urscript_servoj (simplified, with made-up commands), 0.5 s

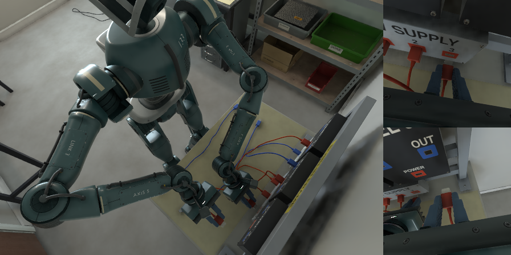R joints 106 56 -125 122 39 -55 -92, 510 -234 205, 67 2 -75, 1 -100 -2, 20. L joints 79 -11 -121 64 44 -60 -77, 559 -94 70, 66 1 -75, 0 -100 -1, 20. Torso joints 468. Base. Camera 541 -296 945, -37 30 -88, 74 67 -8
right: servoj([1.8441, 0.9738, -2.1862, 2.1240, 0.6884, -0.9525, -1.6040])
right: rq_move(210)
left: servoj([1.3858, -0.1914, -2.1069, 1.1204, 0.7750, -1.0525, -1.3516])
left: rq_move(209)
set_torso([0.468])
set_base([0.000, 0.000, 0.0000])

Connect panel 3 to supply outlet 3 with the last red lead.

right: servoj([1.8433, 0.9729, -2.1863, 2.1218, 0.6897, -0.9514, -1.6045])
right: rq_move(233)
left: servoj([1.3672, -0.2025, -2.0885, 1.0168, 0.8143, -0.9921, -1.4346])
left: rq_move(233)
set_base([0.000, 0.000, -0.0001])
